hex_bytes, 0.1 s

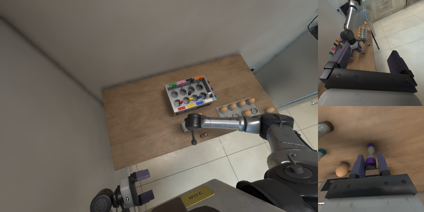R 185 828 151, 0 100 0, -96 0 -30, 31. L -43 590 -123, 94 18 28, 15 54 -83, 94. Base. Camera 901, 0 94 34, 100 0 0

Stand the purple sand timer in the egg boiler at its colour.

800800800800800800CE7800800800800800800000800800800
